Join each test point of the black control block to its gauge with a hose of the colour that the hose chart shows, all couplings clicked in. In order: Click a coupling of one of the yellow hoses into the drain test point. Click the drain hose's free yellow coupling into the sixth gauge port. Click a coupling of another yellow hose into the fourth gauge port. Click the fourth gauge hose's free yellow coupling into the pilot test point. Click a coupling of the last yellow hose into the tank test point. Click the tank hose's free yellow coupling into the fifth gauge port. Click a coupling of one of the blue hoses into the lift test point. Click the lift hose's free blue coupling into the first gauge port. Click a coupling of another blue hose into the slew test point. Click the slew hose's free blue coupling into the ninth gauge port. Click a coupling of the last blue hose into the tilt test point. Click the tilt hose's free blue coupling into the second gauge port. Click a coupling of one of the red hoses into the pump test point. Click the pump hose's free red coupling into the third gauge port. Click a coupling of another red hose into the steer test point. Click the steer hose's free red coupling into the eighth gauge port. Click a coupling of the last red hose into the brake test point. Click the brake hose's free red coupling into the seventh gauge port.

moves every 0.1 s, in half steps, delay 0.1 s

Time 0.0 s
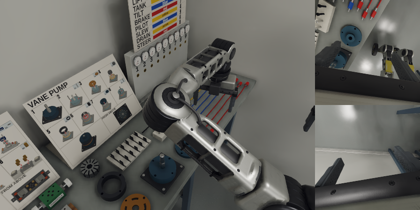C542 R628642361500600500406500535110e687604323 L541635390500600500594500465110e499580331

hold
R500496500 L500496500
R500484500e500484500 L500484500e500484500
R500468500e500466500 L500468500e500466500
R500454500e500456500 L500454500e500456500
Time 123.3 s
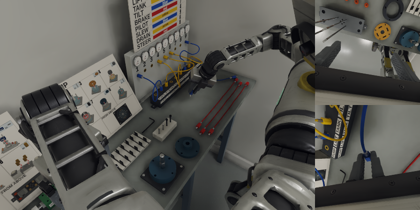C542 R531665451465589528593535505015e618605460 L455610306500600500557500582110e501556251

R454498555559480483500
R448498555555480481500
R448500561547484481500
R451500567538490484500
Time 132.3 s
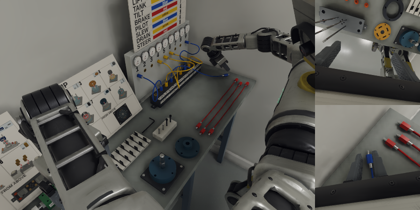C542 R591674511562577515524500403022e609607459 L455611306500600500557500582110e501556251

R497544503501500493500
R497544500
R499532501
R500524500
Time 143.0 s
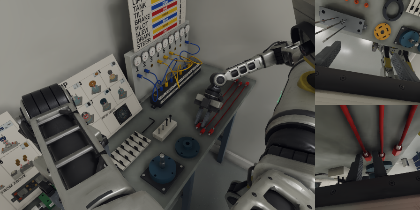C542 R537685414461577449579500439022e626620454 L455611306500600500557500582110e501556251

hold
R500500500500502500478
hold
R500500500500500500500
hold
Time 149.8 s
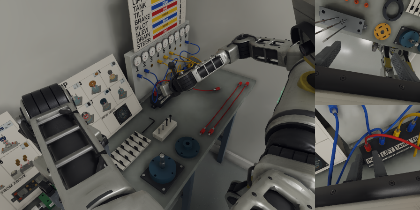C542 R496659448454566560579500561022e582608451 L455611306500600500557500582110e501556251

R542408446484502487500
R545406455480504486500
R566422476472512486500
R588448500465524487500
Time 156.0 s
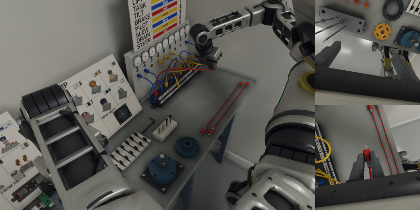C542 R555638461538588527574488433015e604578459 L455611306500600500557500582110e501556251

R445452510483452514500
R443468509483450514500
R443482506485450516500
R443494506489450517500
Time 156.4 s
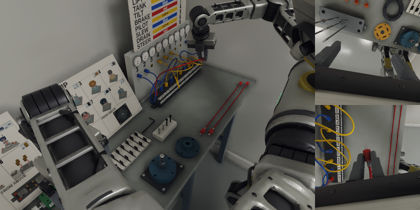C542 R543628463518595525594491466015e604574459 L455611306500600500557500582110e501556251

R445498507492450517500
R445500504497448517500
R445500504504448518500
R446500503513450518500
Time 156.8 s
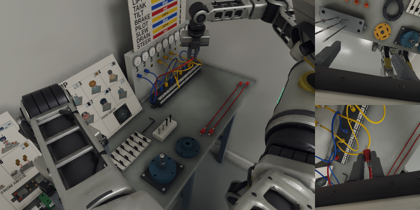C542 R530628464496597523600503504015e604576459 L455611306500600500557500582110e501556251

R448498504517452517500
R448498504523454517500
R446500506527456515500
R446508509528456514500
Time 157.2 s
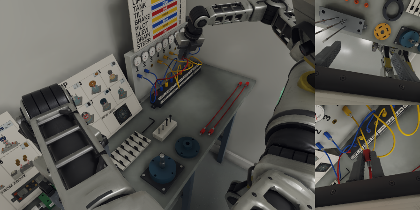C542 R519627465474591532591511540015e604578459 L455611306500600500557500582110e501556251

R441520514531458514500
R435540526533460513500
R431560536530464510500
R434572544523470508500e467530496
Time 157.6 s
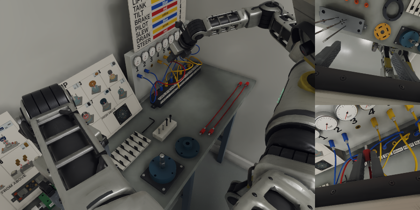C542 R505634469455579541573506568015e601581460 L455611306500600500557500582110e501556251

R441572546517476506500e462532493
R453554538510486504500
R466536528504496501500
R482516516501500501500
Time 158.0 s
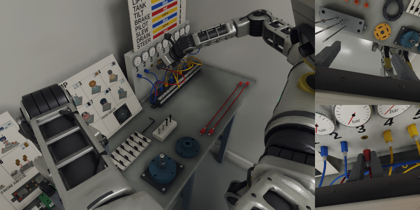C542 R494647478446573542561500579015e594588458 L455611306500600500557500582110e502557251

hold
hold
hold
hold
R496498504500500500500
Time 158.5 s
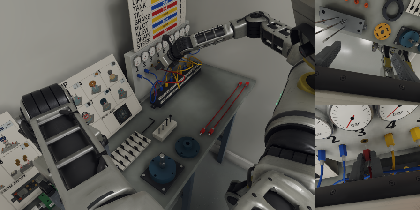C542 R492648479446573542561500579015e592590458 L455611306500600500557500582110e502556251

R489498509500498500500
R486498511
R487500510501500501500
R487498510
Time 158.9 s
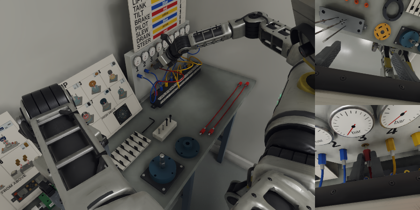C542 R490648481446573542561500579015e590590457 L455611306500600500557500582110e502556251

R487496513
R485494518503502503500
R480492523504502507500
R476490527
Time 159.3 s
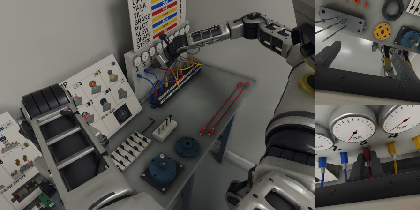C542 R488648482446573542561500579015e588590456 L456610306500600500557500582110e502556251

R473490530
R477490528507502507500
R480490526
R487492518506502506500
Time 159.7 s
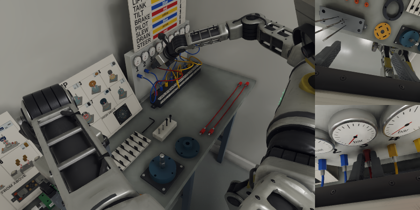C542 R487648483446573542561500579015e587591456 L456610306500600500557500582110e502556251

R494496509503500503500
R499498504501500501500
R501500499500500500500
R503500497
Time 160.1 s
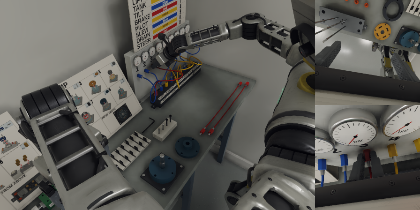C542 R487648483446573542561500579015e587591456 L455611306500600500557500582110e501556251

hold
hold
R503498497500500500510
R507492496500500500507
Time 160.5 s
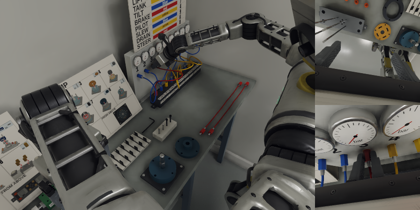C542 R487648482445573542561500579021e587591456 L455611306500600500557500582110e501556251

R518474487
R531456477499504499500
R551436466490516496500e535460510
R568424460484530493500e538448507
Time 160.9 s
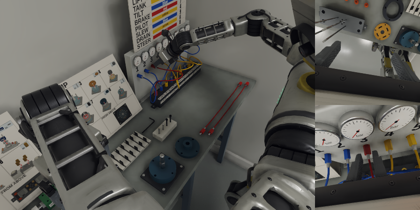C542 R493641479447574542563500578022e592588458 L455611306500600500557500582110e502556251

R588432469482540490500
R603450484482546490500
R613472505483548492500
R619490522486546492500
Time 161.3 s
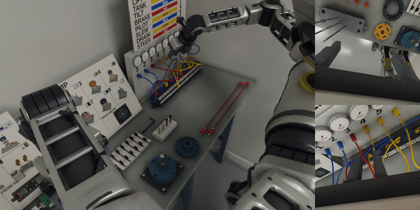C542 R512628473464582546583505555022e601579459 L455611306500600500557500582110e501556251

R623500529489546492500
R623504529491546492500
R622504531494546492500
R622504531496546493500
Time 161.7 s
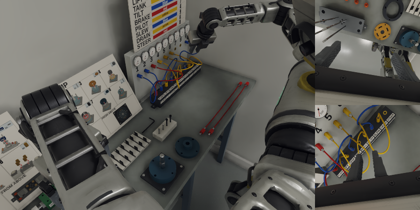C542 R539627479485586548597504524022e617579460 L455611306500600500557500582110e501556251

R622510528499548493500
R620518526501548493500e565512488
R616534525504544493500
R610552519506542494500
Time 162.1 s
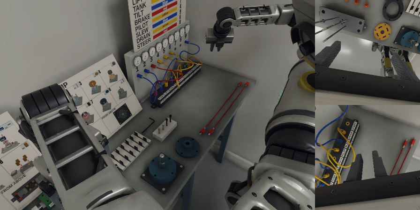C542 R565630485506587550599500490022e632582459 L455611306500600500557500582110e501556251

R602570514508540494500
R592580510508538494500
R586588507510536496500
R582592505511534494500
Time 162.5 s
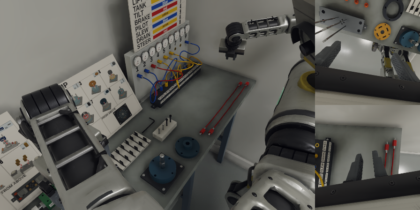C542 R586646488524583550592497461022e643588455 L455611306500600500557500582110e501556251

R578594504513530496500
R572592504511528497500
R551584503508520497500
R527572501504510499500
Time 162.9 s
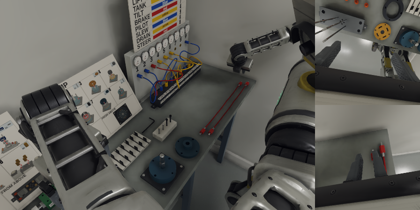C542 R603666489538578550581499441022e647592453 L455611306500600500557500582110e501556251

R510542499503504500500
hold
R500500500
hold
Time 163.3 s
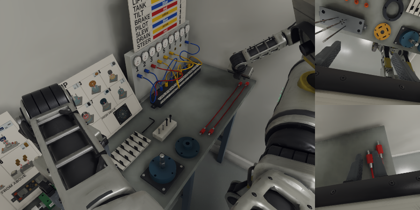C542 R605674489539577551579500439022e644593455 L455611306500600500557500582110e501556251

R500504500
R499522499
R499542499
R499542501501500499500
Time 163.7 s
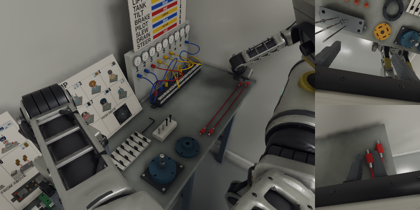C542 R605677489539577551579500439022e643594455 L455611306500600500557500582110e501556251

R500532500
R499526499
R500520500
R500512500
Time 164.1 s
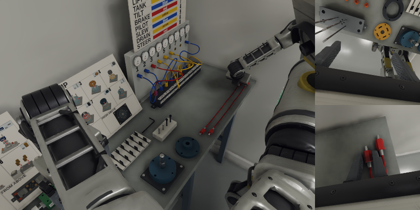C542 R605684489540576551579500439022e639596457 L455611306500600500557500582110e501556251

hold
hold
hold
R500500500500500500478
hold
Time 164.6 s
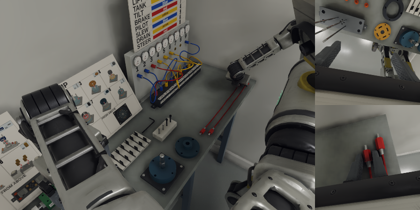C542 R605685489540576551579500439022e638597457 L455611306500600500557500582110e501556251

hold
hold
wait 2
R500470500
R497440503501504507500
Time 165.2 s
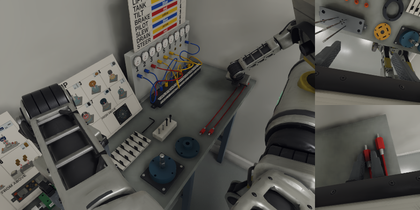C542 R605685489540576551579500439015e638597457 L455611306500600500557500582110e501556251

R484428507502514524500
R470430513503526540500
R456448519502534547500
R446470523500536548500
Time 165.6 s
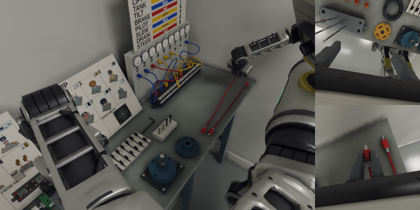C542 R600669491530583548568517429015e647593453 L455611306500600500557500582110e501556251

R444484526496538547500
R442492527493538547500
R442494527492540545500
R442494527492540545500
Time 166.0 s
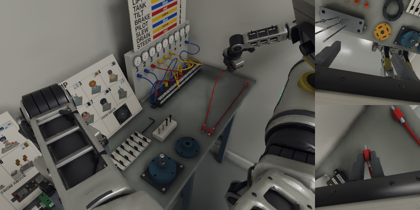C542 R588666496511592538535533412015e647592453 L455611306500600500557500582110e501556251

R444494529492540545500
R445496530492542545500
R446496531493542544500
R449498534495542542500
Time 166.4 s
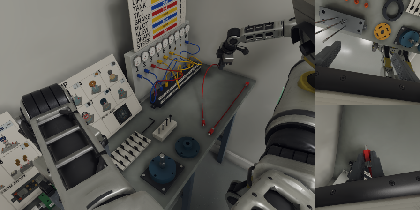C542 R576665503490594532495532405015e644592455 L455611306500600500557500582110e501556251

R452498534496542544500e487498507
R452498534497542545500e484500507
R452498537497540545500e486502506
R451500541497538545500
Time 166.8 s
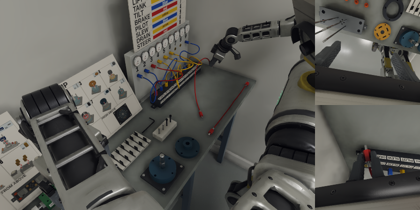C542 R565665510470589536456520413015e640592456 L455611306500600500557500582110e501556251

R446500545499532544500
R444500548502526541500
R445500547506516534500
R449502545511508525500
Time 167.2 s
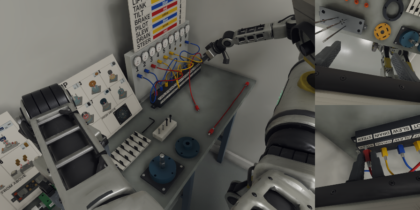C542 R553665521453576544434502425015e635594458 L455611306500600500557500582110e501556251

R455502543514502520500
R462502536513500516500
R477502520509500508500
hold
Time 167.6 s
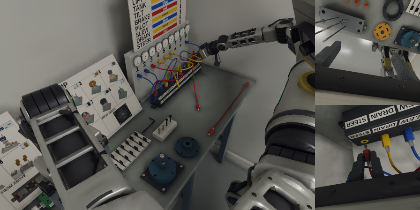C542 R544666529444565551432499426015e626598460 L455611306500600500557500582110e501556251

hold
hold
hold
R501506501
R503512500
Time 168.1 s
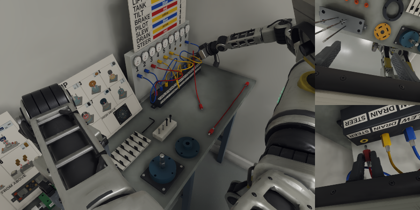C542 R544666529444564552432500426015e625599460 L455611306500600500557500582110e501556251

R503518500
R503520500
R501522499499500499500
R504524499497500497500
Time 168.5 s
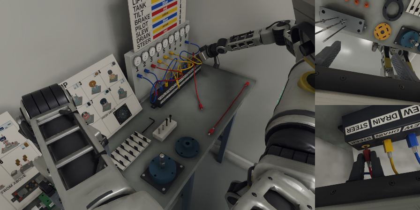C542 R544669529443564552432500426015e624600460 L455611306500600500557500582110e501556251

R507536499494500494500
R510546496494500492500
R511554494494500489500e483510500
R513562493e479508502
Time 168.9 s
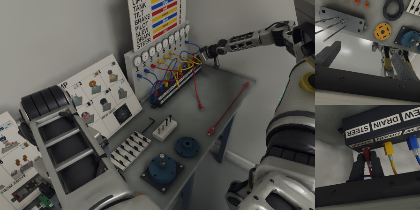C542 R544670529443564551433499426015e623601460 L455611305500600500557500582110e501556251

R513556493e486508500
R511552494
R508536497494500492500
R504518499497500494500
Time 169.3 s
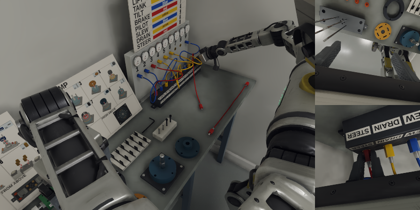C542 R544671529443564552433499426015e622601460 L455611305500600501557500582110e501556251

R503504500499502499500
R499494501500502500500
R499492501
hold
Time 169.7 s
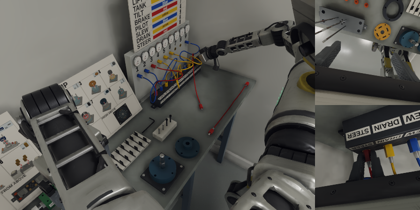C542 R544671529443564552432499426015e623601460 L455611306500600500557500582110e501556251

hold
R503492500501500501510
R507490496500500500507
R518484484493500493500
R527470479487500484500
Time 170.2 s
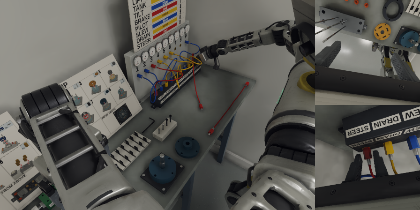C542 R545670529443564552432499426022e624600460 L455610306500600500557500582110e501556251

R527460479477500472500
R524452479467500462500
R528436469463500461500
R539422457464498462500
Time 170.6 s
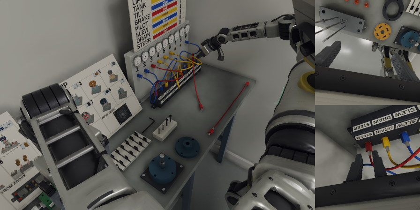C542 R550661525457581540432500427022e627594460 L455611306500600500557500582110e501556251

R549412453472492466500
R555410450479484470500e520464494
R554416449484470470500
R545428446489456472500
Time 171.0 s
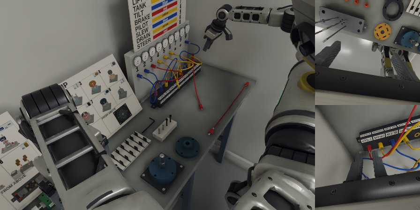C542 R560643515477595520437501422022e629586459 L455610306500600500557500582110e501556251

R532452436491448477500
R518474425493444482500
R504498411496442487500
R494518398497442492500
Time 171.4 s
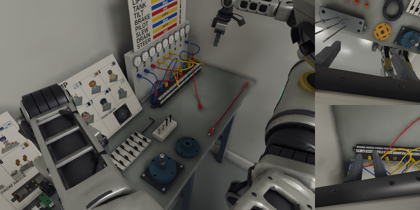C542 R567631501489599507470504405022e634583458 L455611306500600500557500582110e501556251

R488530393497442494500
R483532390497442497500
R481534388494442500500
R484534388493442501500e503500497
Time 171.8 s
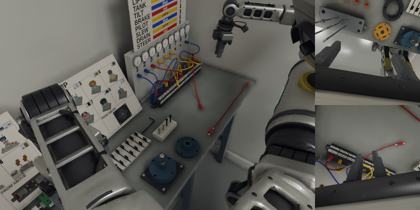C542 R565636478491600502513503401022e639586457 L455611306500600500557500582110e501556251

R484534391493442501500
R484532394490442501500
R485536404486444503500
R487536417482446504500
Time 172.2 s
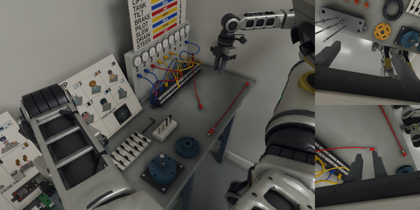C542 R561644454492599493554498416022e638586457 L455611306500600500557500582110e501556251

R491538435479448504500
R491542452476448507500
R494544466472450509500
R497544475470452510500
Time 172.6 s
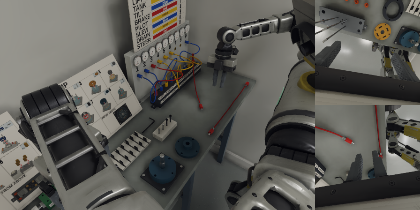C542 R559652439494597475583491445022e633588459 L455611306500600500557500582110e501556251

R497546483469454511500e476512507
R497546492468456513500
R494546500466458517500
R489548506466460517500
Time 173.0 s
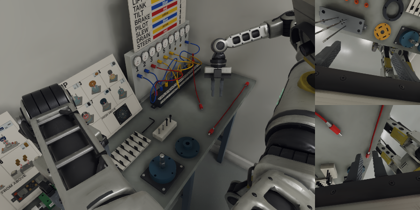C542 R558662435500588452597489480022e627592460 L455611306500600500557500582110e501556251

R468544524473468516500
R448538541479478513500
R441526546
R448516541497498503500
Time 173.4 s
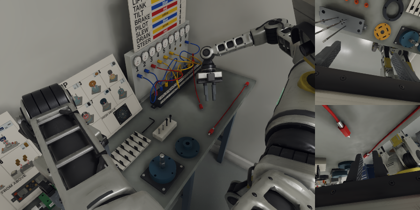C542 R552672440504575434600499505022e613600460 L455611306500600500557500582110e501556251

R470506524501500501500
R490502507
hold
hold
